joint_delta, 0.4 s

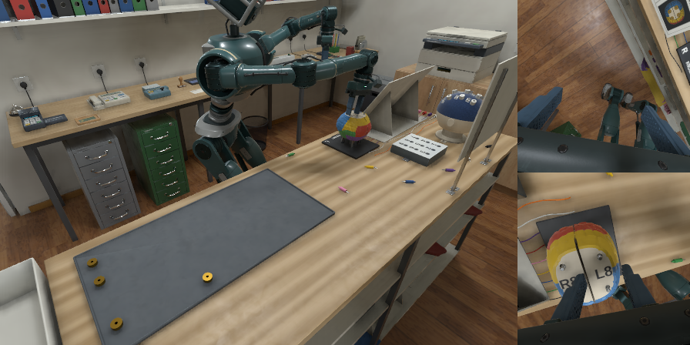R joints 94 -2 -90 50 -88 102 85, 541 -10 168, -10 -15 -98, -55 -82 18, 50. L joints 122 72 -97 114 -71 107 -125, 368 331 284, 0 0 -100, 19 -98 0, 110. Torso joints 364. Base. Camera 527 -1224 642, -26 79 -56, 95 30 -2

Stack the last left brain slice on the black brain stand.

R514514507523507512510501 L500500500501500500501500 B500500500
